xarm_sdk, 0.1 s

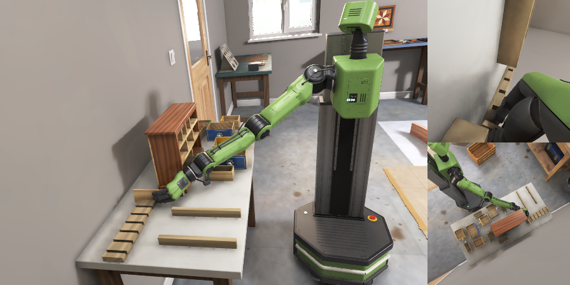R 601 -743 27, 8 -90 -42, 100 9 0, 1, tips 16 34 125, 21 51 126, 2 49 125, -13 48 122. Base. Camera 1396 -225 663, -86 -29 -42, -27 96 -11
arm.set_servo_cartesian([601.1, -742.8, 27.1, -179.7, 65.3, 95.7])
arm.set_gripper_position(13)
arm.move_thumb(16.0, 33.5, 125.3)
arm.move_index(21.1, 50.6, 125.6)
arm.move_middle(1.8, 49.3, 124.9)
arm.move_ring(-12.8, 48.0, 121.7)
base.move(0.0, 0.0, 0.0)

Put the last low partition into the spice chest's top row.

arm.set_servo_cartesian([602.1, -743.3, 25.8, -179.9, 65.2, 95.5])
arm.set_gripper_position(0)
arm.move_thumb(16.3, 71.6, 107.3)
arm.move_index(19.0, 30.8, 115.7)
arm.move_middle(4.8, 39.3, 119.4)
arm.move_ring(-11.7, 43.1, 119.2)
